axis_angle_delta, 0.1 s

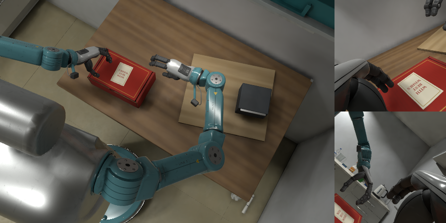R 471 -149 193, 5 74 -67, 4 67 74, 60, tips 15 9 124, 21 84 125, 4 84 125. L 417 72 126, -3 -40 -92, -97 23 -6, 59, tips 15 -10 125, 21 -84 125, 4 -84 125. Base. Camera 34 -368 1328, 25 11 -96, 38 -92 0

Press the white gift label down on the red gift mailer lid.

right position: 0.0 0.0 0.0; gripper: 6.0; thumb: 0.0 0.0 0.0; index: 0.0 0.0 0.0; middle: 0.0 0.0 0.0
left position: 0.6 -1.4 -0.1; rotation: -0.12 -0.78 0.61 3.7; gripper: 6.0; thumb: 0.0 0.0 0.0; index: 0.0 0.0 0.0; middle: 0.0 -0.1 0.0
base: 0.0 0.0 0.0
